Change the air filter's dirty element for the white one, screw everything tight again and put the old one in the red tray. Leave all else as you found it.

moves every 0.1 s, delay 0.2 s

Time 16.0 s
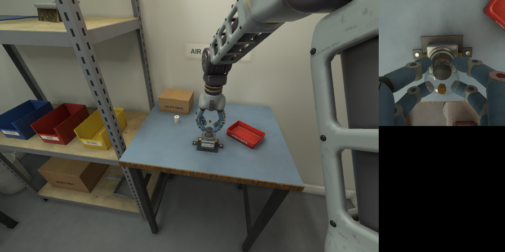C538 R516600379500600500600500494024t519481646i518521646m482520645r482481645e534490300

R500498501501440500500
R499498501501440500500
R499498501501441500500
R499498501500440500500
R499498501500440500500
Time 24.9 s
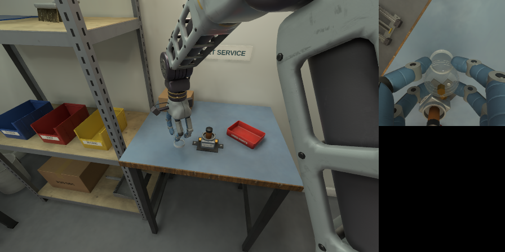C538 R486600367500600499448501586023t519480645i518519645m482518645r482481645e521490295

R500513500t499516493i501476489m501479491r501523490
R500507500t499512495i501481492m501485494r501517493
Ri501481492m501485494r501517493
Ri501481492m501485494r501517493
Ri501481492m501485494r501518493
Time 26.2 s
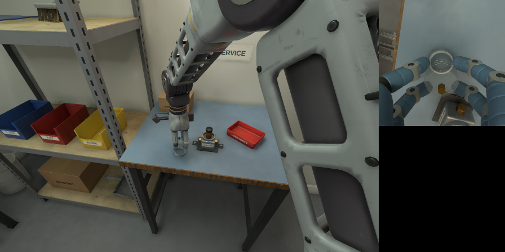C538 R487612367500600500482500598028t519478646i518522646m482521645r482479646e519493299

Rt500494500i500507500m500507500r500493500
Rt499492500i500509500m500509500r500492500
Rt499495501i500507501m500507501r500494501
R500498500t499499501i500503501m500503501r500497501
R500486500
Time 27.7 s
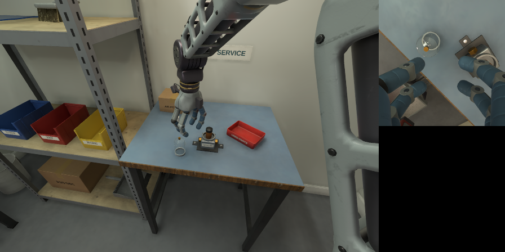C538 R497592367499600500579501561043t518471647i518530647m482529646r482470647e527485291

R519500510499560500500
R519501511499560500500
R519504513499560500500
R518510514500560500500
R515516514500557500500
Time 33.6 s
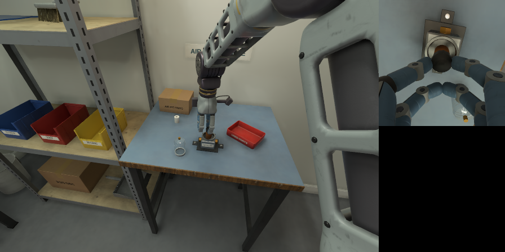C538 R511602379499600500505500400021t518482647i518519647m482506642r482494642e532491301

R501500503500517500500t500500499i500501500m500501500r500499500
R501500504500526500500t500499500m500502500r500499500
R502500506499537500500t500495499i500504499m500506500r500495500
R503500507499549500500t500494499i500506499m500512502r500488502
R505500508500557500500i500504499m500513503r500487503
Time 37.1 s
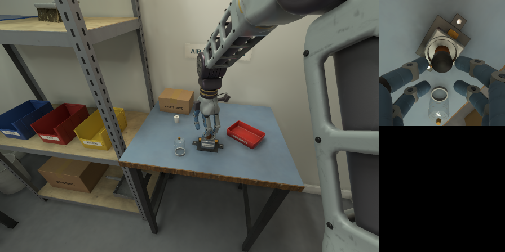C538 R512602377499600500544500410033t518476646i518525647m482524646r482475647e532490300

R500499499500497500500t500504500i500495500m500495500r500506500
R500500499500496500500t500507500i500492500m500492500r500509500
R500501500500495500500t500510500i500490500m500489500r500511500
R501500499500492500500t500504500i500499500m500495500r500505500
R501500498500486500500t500498500i500501500m500495500r500505500
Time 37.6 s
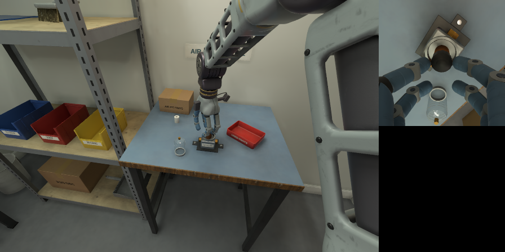C538 R512602377500600500547500412025t518479646i518521647m482520646r482480647e532490299

R502500497500476500500t500504498i500492497m500497498r500504498
R504500496500465500500t500510497i500485495m500490496r500511496
R506500495501454500500t500515495i500479492m500485493r500516492
R508500495501445500500i500479492m500487494
R509499497501441500500t500514495i500479492m500490496
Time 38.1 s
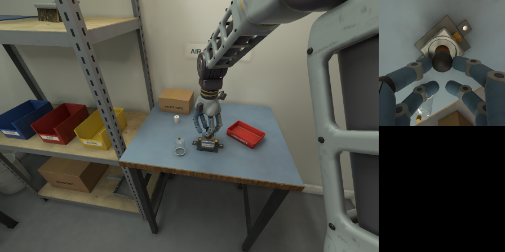C538 R512602376500600500574500432022t518482646i518520647m482511645r482490645e533489299

R510499499500440499500i500479492m500491496r500509496
R510499501500440499500
R509499503500440500500
R508499506500440500500
R507500507501440500500
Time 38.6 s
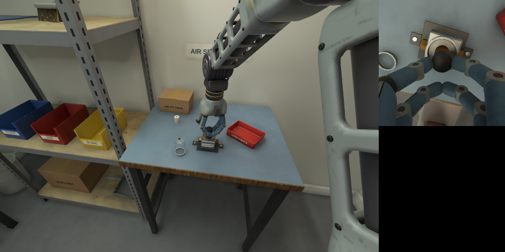C538 R516602374500600500599500515021t518482647i518519647m482506643r482495643e534488298

R506500509501439500500
R504499509501439500500
R501500510500440500500
R499500510500440500500
R497500510500440500500
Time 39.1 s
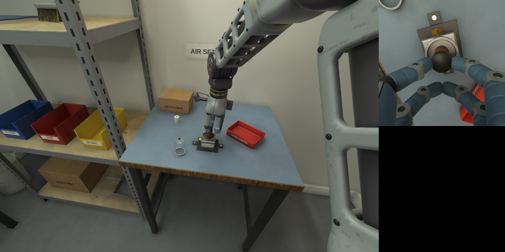C538 R520602378500600500527500596020t518482647i518519647m482506643r482495643e536489300

R495499509501440500500
R493500508501440500500
R492500507501440500500
R491500505500440500500
R490500503500440500500
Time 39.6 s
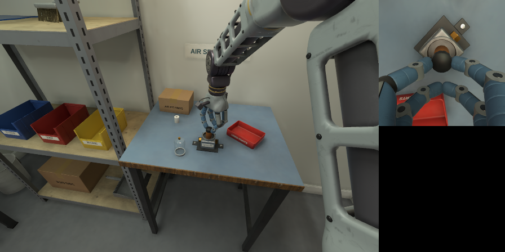C538 R519602382500600500431500572020t518482647i518518647m482506643r482495643e535492303

R489500501500440500500
R489500499501440500500
R490500497501440500500
R490500495500440500500
R492500493500440500500
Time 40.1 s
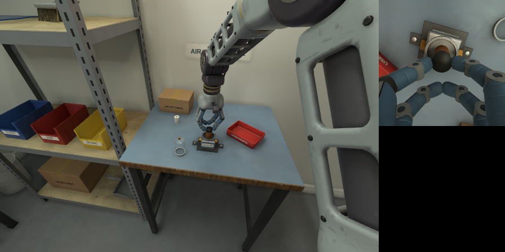C538 R515602384500600500401500486020t518482647i518518647m482506643r482495643e533493304

R493500492500440500500
R496499490500440500500
R498500491500443500500
R499500494500463500500
R500500497500485500500
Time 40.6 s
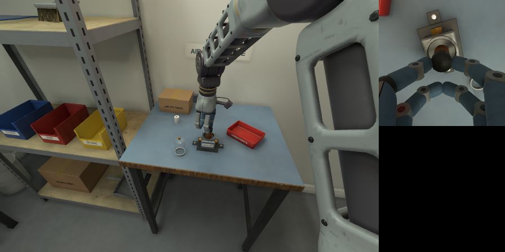C538 R511602381500600500462500408020t519482647i518518647m482506643r482495643e532492302

R500500499500497500500
hold
hold
R500500500500502500500t500508497i500490497m500496498r500505498
R500500501500505500500t500501500i500499500m500499500r500501500
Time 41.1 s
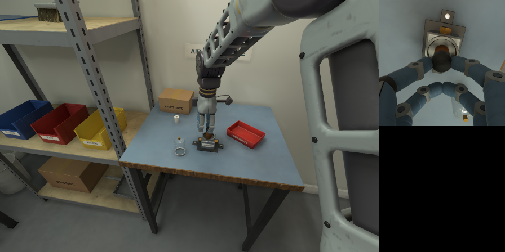C538 R511602379500600500505500400020t518482647i518518647m482506643r482495643e532491301

R500500501500508500500t500499500i500501500m500501500r500499500
R500500502500512500500
R501500503500521500500t500499500i500500499m500501500r500499500
R501500505500531500500i500501500m500501500r500499500
R502500507500544500500t500495499i500505499m500505500r500495500
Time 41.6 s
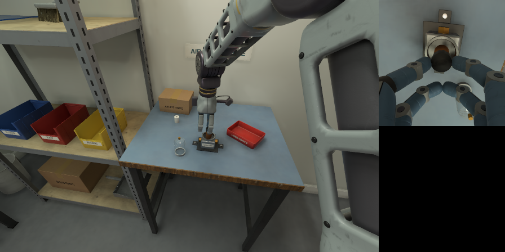C538 R511602379500600500497500400024t518480647i518520647m482508644r482493644e532491301

R504500508499554500500t500493499i500508500m500512502r500487502
R506500508499560500500i500505499m500513502r500486502
R508500506500561500500t500499500i500501500m500511502r500488502
R509500504500561500500t500502500i500498500m500507501
R510500502500561501500m500504501r500496501
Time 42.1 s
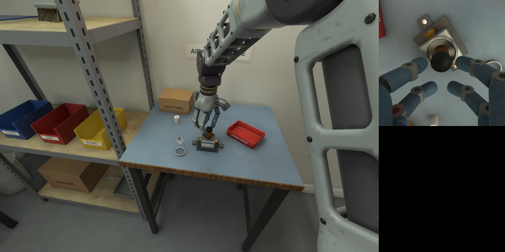C538 R512602383500600500426500433037t518473647i518526647m482517645r482483645e532493303

R510500501500561501500
R510500498500561500500
R509500496499560500500
R508500494499560500500
R507500493500561500500
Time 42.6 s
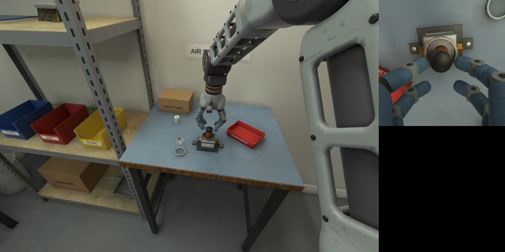C538 R517602384500600500402500521033t518475647i518525647m482524646r482476646e534492304

R505500492500561500500
R503500491500561500500
R501500490500561501500
R498499490500561500500
R497500490499561500500
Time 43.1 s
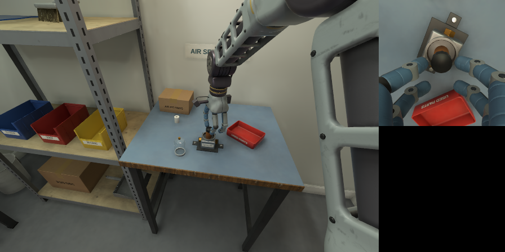C538 R520602380500600500481500598033t518475647i518525647m482524646r482476646e536490301

R495501492499561500500
R494500493500561501500
R492500494500561500500
R491499496500561500500
R490500498500561500500
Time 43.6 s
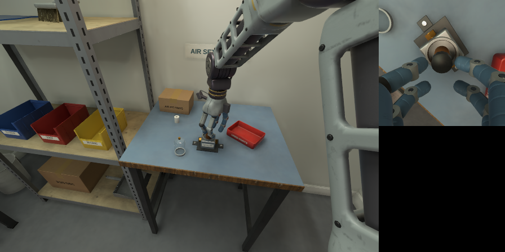C538 R519602375500600500576500565033t518475647i518524647m482524646r482476646e535488298

R490500500500560501500
R490500502500560501500
R491500504499561500500
R493500506499561500500
R495501507500557500500
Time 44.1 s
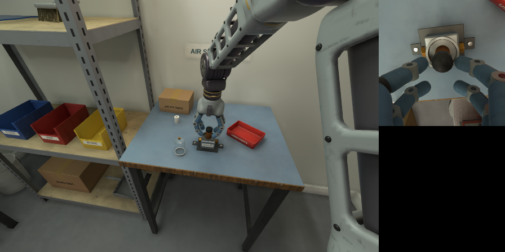C538 R514602374500600500597500476033t518475647i518524647m482524646r482476646e533488298

R497500505500538500500
hold
hold
hold
R500500500500499500500t500504500i500496500m500497500r500503500
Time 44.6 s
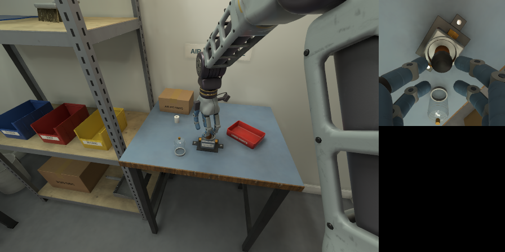C538 R512602377500600500545500411033t518475647i518524647m482524646r482476646e532490300

R500500500500498500500t500507500i500493500m500494500r500507500
R500500499500497500500t500510500i500490500m500491500r500510500
R500500499500495500500t500503500i500498500m500498500r500502500
R500500499500491500500t500503498i500493497m500495498r500504498
R501500498500486500500t500508495i500487494m500490495r500509495
R502500497500476500500t500512495i500481492m500485494r500515494
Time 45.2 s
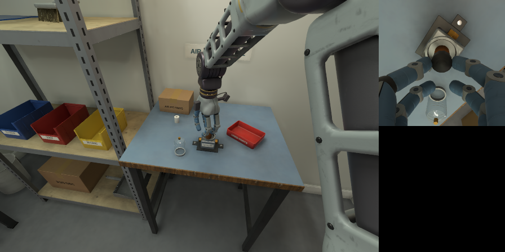C538 R512602377500600500549500413023t518481647i518520648m482517646r482483647e532490299

R504499496500465500500i500483493m500489495r500512495
R506499495501453500500t500512496i500482494m500493498
R508499495501445500500i500481493
R509499497501441500500r500504499
R509499499500440500500i500482493
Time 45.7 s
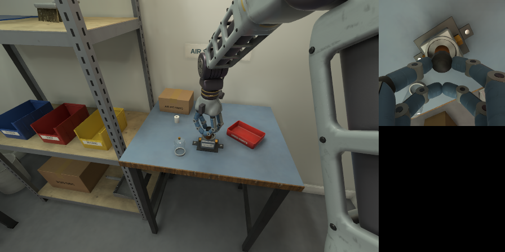C538 R513602375500600500584500446021t519482646i518519646m482507641r482494642e533489298

R509499501500440500500
R509499503501439500500
R508499505501439500500
R507499507501440500500
R505499509500440499500
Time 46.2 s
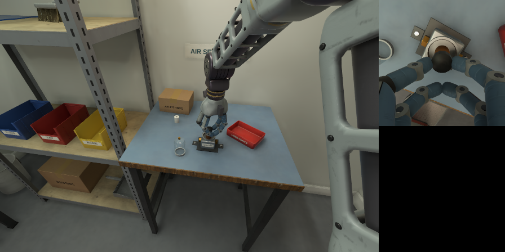C538 R517602374500600499594501535021t519482646i518519646m482506642r482494642e535488298

R504499509501440500500
R502499510501439500500
R500499510500440500500
R497499510500440499500
R495499509500440500500
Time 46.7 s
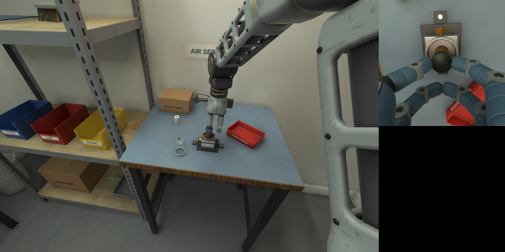C538 R521602379500600500507500600021t519482646i518519646m482506642r482494642e536490300

R493499508501440500500
R492499507500440500500
R491499505500440500500
R490499503500440500500
R490499501500440500500
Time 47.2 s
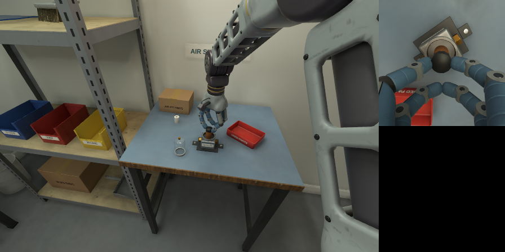C538 R518602383501600500417501556021t519481646i518518646m482506642r482494642e534492303

R490499499500440500500
R490499497500440500500
R491499495500440500500
R492499493500440500500
R494499492500440500500
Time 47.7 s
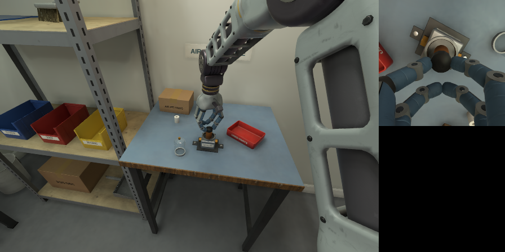C538 R514602384501600500406501466021t519481646i518518646m482506642r482494642e532493304

R496499491500440500500
R498499491500443500500
R499499494500463500500
R500499498500484500500
hold
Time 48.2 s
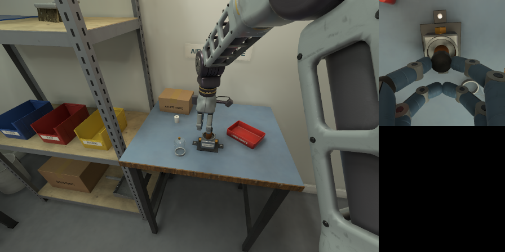C538 R511602380500600500482500402021t519481646i518518646m482506642r482494642e532491301

R500499500
hold
R500499500500501500500t500507498i500491497m500498499r500502499
R500499501500503500500t500501500i500500501m500499500r500501500
R500499501500506500500t500499500i500501500m500501500r500499500
R500500501500510500500
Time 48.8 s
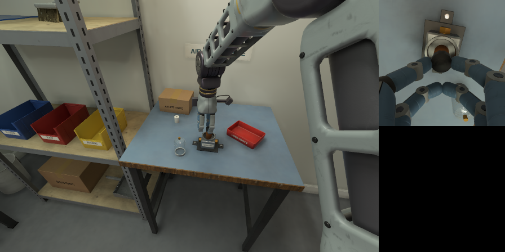C538 R511602379500600500504500400021t519481647i518519646m482507642r482493642e532491301

R500500502500516500500t500499500i500500499m500501500r500499500
R501500504500525500500t500499500i500501500m500502500r500498500
R502500506500537500500t500495500i500505500m500506501r500494501
R503501508499549500500t500494499i500506499m500512502r500488502
R505501508499556500500t500496500i500504500m500512503r500487503
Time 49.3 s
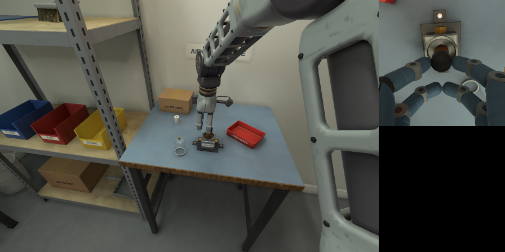C538 R511602380500600500475500403026t519479647i518521647m482508642r482491643e532491301

R507500507500559500500t499500500i500501500m500510503r500490503
R508499505500559500500t500502500m500507502r500494502
R509500504500559500500r500496501
R509501501499559500500
R509500499500560500500
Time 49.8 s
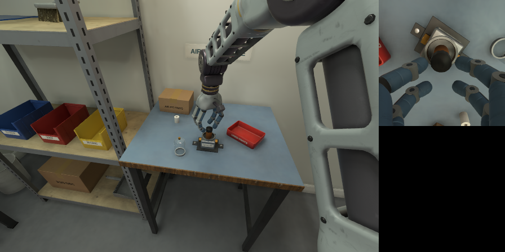C538 R514602384500600500406500466034t518475647i518525646m482523646r482478646e533493303

R509500497500560501500
R509499496500559501500
R506500496499547500500
R503500497500525500500
hold
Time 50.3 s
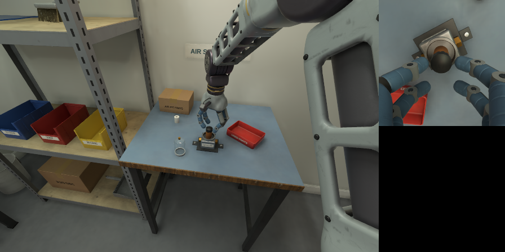C538 R519602383500600500422500563033t519476646i518525646m482524646r482476646e535492303

hold
hold
R499500501500499500500t500501500i500499500m500499500r500501500
R499500501500498500500t500505500i500495500m500496500r500504500
R499500501500496500500t500508500i500492500m500492500r500508500
R500500500500495500500t500510500i500489500m500490500r500511500
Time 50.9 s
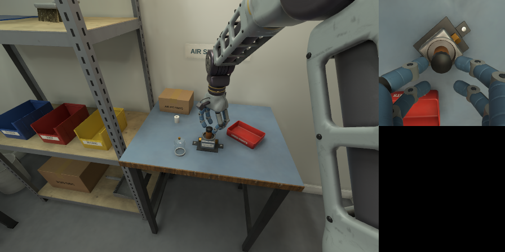C538 R519602382500600500431500572033t519476646i518525646m482524646r482476646e535491302

R499500501500491500500t500501500i500499500m500499500r500501500
R498500502500486500500t500505497i500493496m500496497r500505497
R496501503500476500500t500509495i500486493m500491495r500509495
R495500503500466499500t500512494i500484493m500487494r500513494
R494499503500455499500t500514495i500484494m500489496r500511496
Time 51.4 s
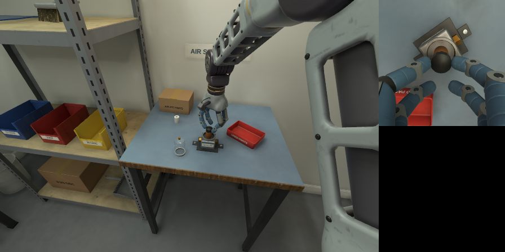C538 R518602383500600500422500562024t519480647i518519647m482516646r482483646e535492303

R492499502500447500500
R491499501500443500500m500496499
R490499499501443500500
R491499497501443500500
R492498496500443500500
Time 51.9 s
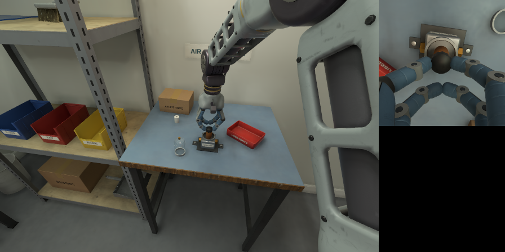C538 R515602384500600500401500489021t519481646i518518645m482507641r482494642e533493304

R493498494500443500500
R494498493500443500500
R496497492500443500500
R497497492500446500500
R499498494500464500500
